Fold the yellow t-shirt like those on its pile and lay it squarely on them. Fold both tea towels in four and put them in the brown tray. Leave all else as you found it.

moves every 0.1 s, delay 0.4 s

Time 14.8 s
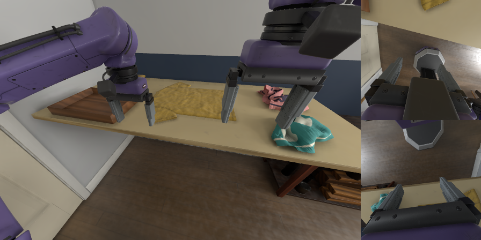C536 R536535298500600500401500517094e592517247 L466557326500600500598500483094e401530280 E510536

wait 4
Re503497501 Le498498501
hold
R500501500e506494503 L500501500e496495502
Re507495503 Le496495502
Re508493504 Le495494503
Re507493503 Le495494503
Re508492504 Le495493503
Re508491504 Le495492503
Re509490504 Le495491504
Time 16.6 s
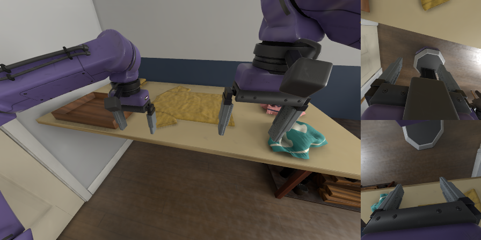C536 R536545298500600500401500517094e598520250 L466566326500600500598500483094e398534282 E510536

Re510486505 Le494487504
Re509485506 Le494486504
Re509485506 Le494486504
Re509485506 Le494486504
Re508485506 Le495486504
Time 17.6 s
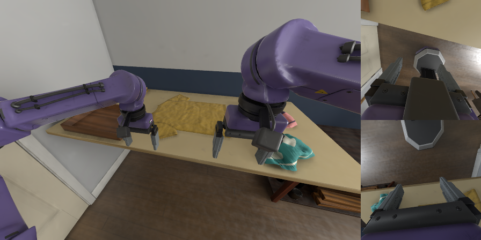C536 R536565298500600500401500517094e606528255 L466586326500600501598500483094e393543286 E510536

Re506484506 Le496484504
Re506484506 Le497484503
Re505484506 L500500499e497484503
Re505484506 Le497484504
Re505484506 Le498484504
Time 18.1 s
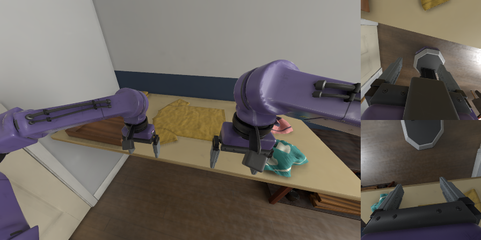C536 R536575298500600500401500517094e608532257 L466596326500600501598500483094e392548287 E510536

Re504484506 Le498484504
Re504485506 L500500500e499484504
Re504485506 Le499484504
Re504485507 Le499484504
Re503484507 Le499483504
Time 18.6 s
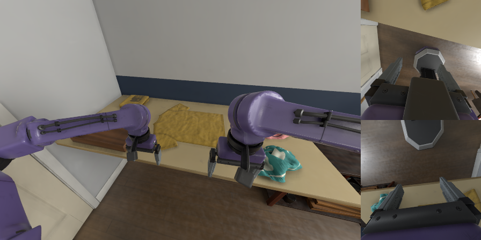C536 R536587298500600500401500517094e610537259 L466608326500600500598500483094e391552289 E510536

Re503484507 Le500483504
Re503484506 Le500483504
Re502485506 Le500484504
Re502486506 Le500484504
Re502486507 Le501484504
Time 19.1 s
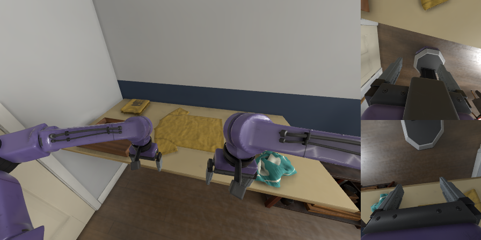C536 R536599298500600500401500517094e612541263 L466620326500600500598500483094e390556291 E510536

Re502486507 Le501484505
Re501485507 Le501483505
Re501486507 Le501484505
Re501486507 Le502484504
Re501488506 Le502486504
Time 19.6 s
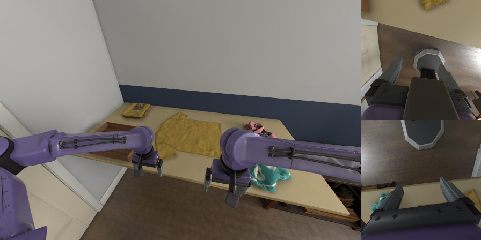C536 R536610298500600500401500517094e613546266 L466631326500600500598500483094e391560293 E510536

Re500489505 Le502487503
R500499500e500491504 Le501489503
Re500492504 Le501490503
Re500492504 Le501491503
L500499500
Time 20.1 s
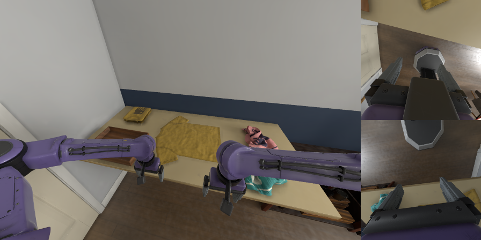C536 R536620298500600500401500517094e613551268 L466641326500600500598500483094e391565294 E510536

Re500494503 L499499500e501493502
Le501492501
R500498500 L500498500
Re500496501 Le501496501
hold
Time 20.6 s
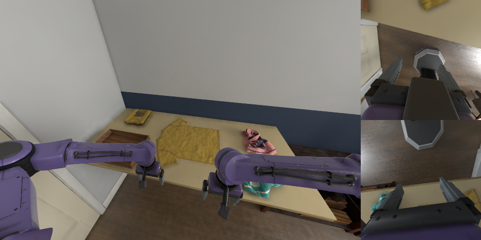C536 R536627298500600500401500517094e613554270 L466648326500600500598500483094e392567296 E510536

hold
hold
hold
E499502
E494519
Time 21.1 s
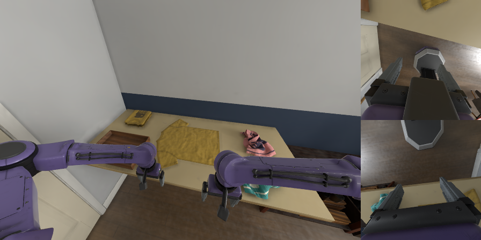C536 R536630298500600500401500517094e613556271 L466651326500600501598500483094e392568296 E510536

E484548
E473580
E466600
E466600
E473577
hold
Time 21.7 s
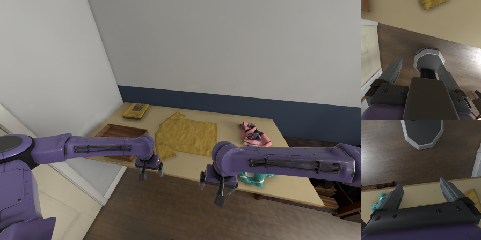C542 R534628300500600500401500514094e611554275 L463649326500600501599500486094e390566294 E508542

hold
hold
hold
hold
hold
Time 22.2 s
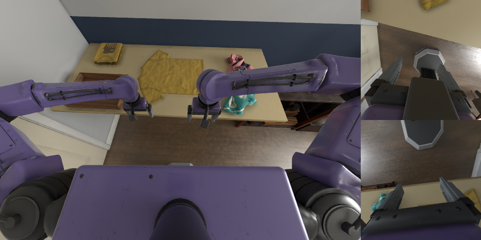C565 R523620310500600500400500500094e604546296 L450642325500600501600500500094e382559284 E500565

hold
R508501502500494500497 L495498500500507500497
R516502505500487500494 L491496500500513500494
R523503507500481500500 L487494500500519500500
R524503507500480500497 L487493499500520500497
R524503507500480500500 L486493499500520500500
R523503506500480499500 L486493500500520500500
R523503507500480499500e518514487 L486493500500520500500
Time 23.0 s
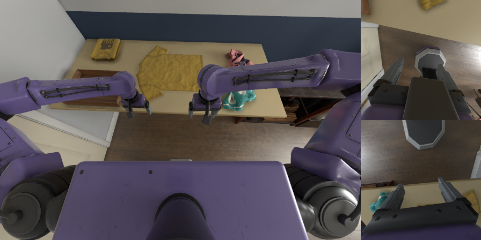C566 R525621310500600500400500494088e606547295 L448641325500600501600500494088e381559282 E500566

R523503507500480499495 L486493500500520500495
R524503507500480500500 L486493500500520501500
R524502507500480500497 L487493500500520501497
R524502507500480500500 L487493500500520500500
R523502507500480500497 L486493500500520500497
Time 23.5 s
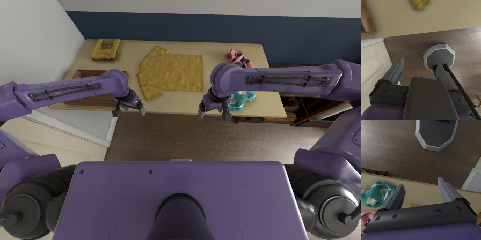C566 R535622314500600500407500464085e614552289 L442638325500600501593500464085e377560277 E500566

R523503507500480500500 L486494500500520500500
R523503507500480499497 L486494500500519500497e493506487
R524503507500480499500 L486494500500519500500e494507488
R524503507500480499497 L486494500500519500497
R524503507500480500500 L486493500500520500500
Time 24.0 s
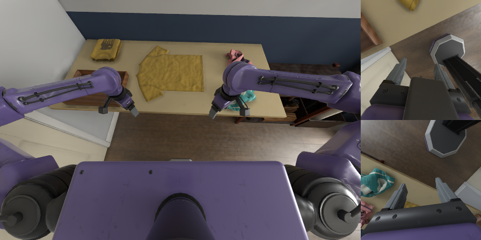C566 R546624317500600500422500438074e621558282 L436636325500600501578500438074e374561272 E500566

R523503507500480500497 L486493500500520500497
R523503507500480500500e510512484 L486493500500520500500
R523503507500480500497e508509485 L487494500500520501497
R524503507500480500500e507510486 L486494499500520501500
R524502507501480500497e506504485 L487494500500520500497
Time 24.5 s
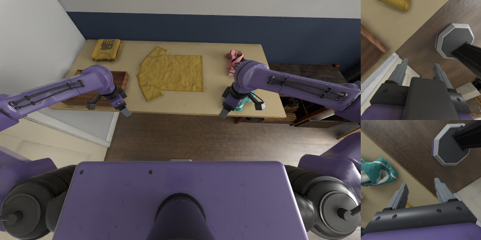C566 R556625320500600500444500417068e626561275 L430633325500600501557500418068e372563266 E500566

R524502507501480500500e506506486 L486493500500520500500
R523503506501480500500 L486494500500520500500
R523503507500480499500 L486493500500520500500
R522503507500482499500 L487494500500518500500
R516502505500487499500 L491495500500513500500
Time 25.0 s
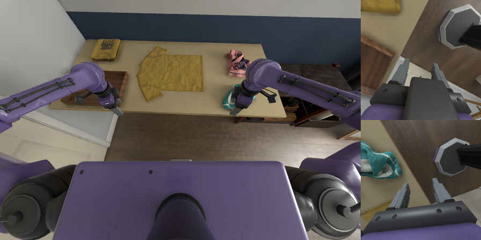C566 R566626323500600500471500404059e630565269 L424630325500600501530501405059e370564261 E500566

R508501502500493500497 L495498500500506500497
R502500500500498500500
hold
hold
hold
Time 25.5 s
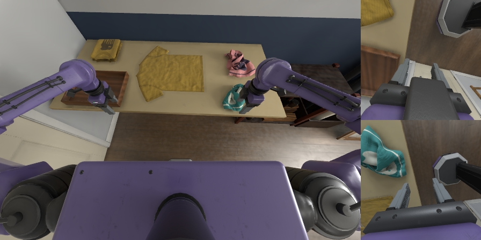C566 R576628326500600500500500400059e632567264 L418628325500600501501501400059e369566257 E500566

hold
B502500504
B510500516
B520501534
R499500503 L498501502 B531501551
R497501505 L497502503499500500500 B538502563
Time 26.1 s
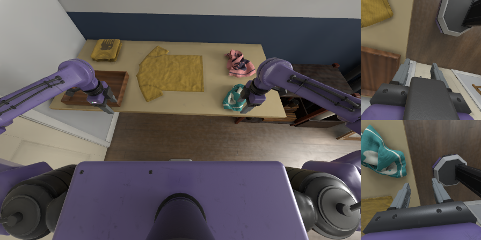C566 R576628326500600500500500400056e632567264 L418628325500600501501500400056e369566258 E500566

B543503570
B544503574
B542503569
B537502559
B529501547
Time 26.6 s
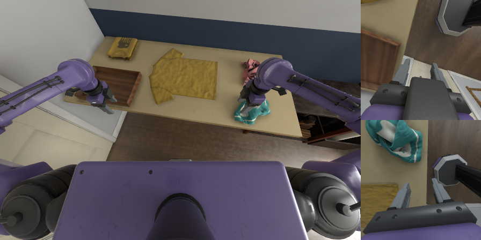C566 R575628326500600500500500400056e631567264 L418628325500600500501500400056e369566257 E500566

B519501530
R502499498 L502499498 B509500513
R502499496 L502498498 B507500493
B512500474
R502500499 L502499501 B522499456
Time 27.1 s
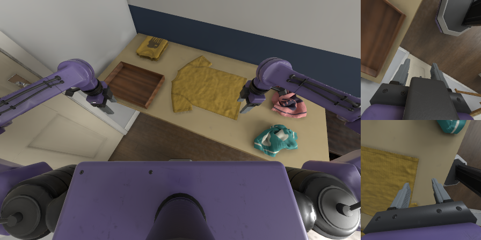C566 R576628326500600500500500400056e632567261 L418628324500600500501500400056e370566256 E500566

R502502504 B531499442
R502502504 L502502506 B538498431
L502501503500501500500 B541498426
R502500499 B541497423
B538498428
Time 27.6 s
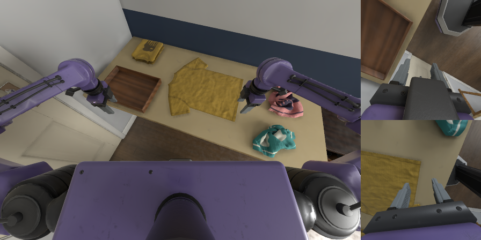C566 R576627326500600501500501400056e631567267 L418627326500600501501501400056e369566255 E500566

B534498436
B528499448
B520499462
R498499499 B511500481
L498499497
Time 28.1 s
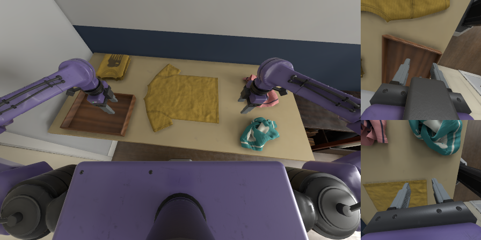C566 R576628326500600500500500400056e632567263 L418628325500600500500500400056e369565257 E500566

hold
hold
hold
R500501502
hold
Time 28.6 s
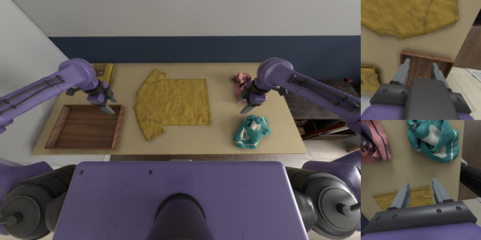C566 R576628326500600500500500400056e632567263 L418628325500600500500500400056e369565258 E500566

hold
hold
R491508499 L509508494
R484516500500500500497 L519516489500500500497
R477523500 L527523484
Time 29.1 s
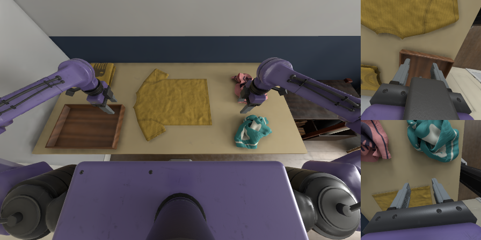C566 R576628326500600500500500400056e632567263 L418628325500600500500500400056e369566257 E500566

R476524500 L528524484
R475525499 L528525483
R475524499500500500496 L527524483500500500496
R475524499 L528524483
R476524499 L528524483
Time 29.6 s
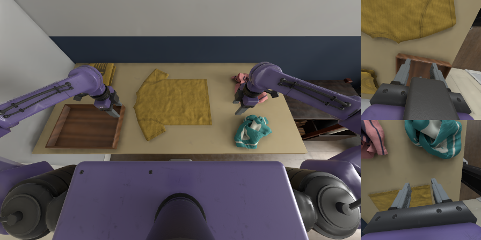C566 R570633326500600500500500400053e630567267 L424633322500600501500501400053e369566259 E500566

R476524499 L528524483
R476524499501500501497 L528524483500500500497
R475524499e487511519 L528524483
R475524499e486512519 L528524483
R475524500500500500500e485513520 L527524483e512510525
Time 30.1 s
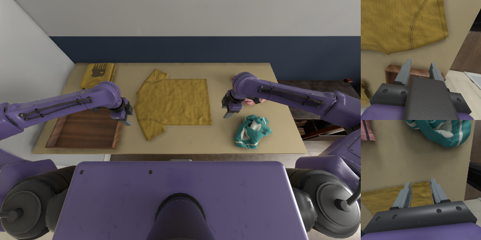C566 R559645325501600500500500400049e625569279 L438645314500600500500500400049e372566267 E500566

R476524500500500500496 L527524484500500499496e515509526
R476525499 L527525484
R477523499 L526523485
R484516499 L519515488
L510507494
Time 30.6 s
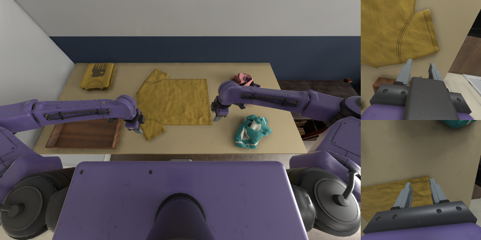C566 R549654325500600500500500400042e620573286 L448654307499600500500500400042e376567276 E500566

R498501500 L503502498500500500500
L500500499
hold
R500500500
hold
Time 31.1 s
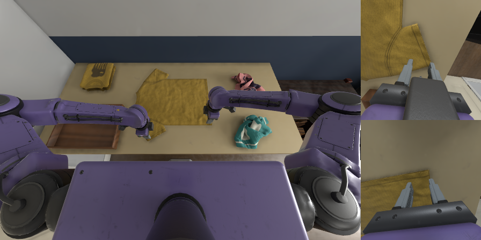C566 R542662325500600500500500400042e613577292 L457661302500600500500500400042e383571285 E500566

R500504500 L500503500
R501510500 L499509500
R501516500 L499516500e502509502
R502519501 L498519500e503511502
R501517501 L499517499e502511501
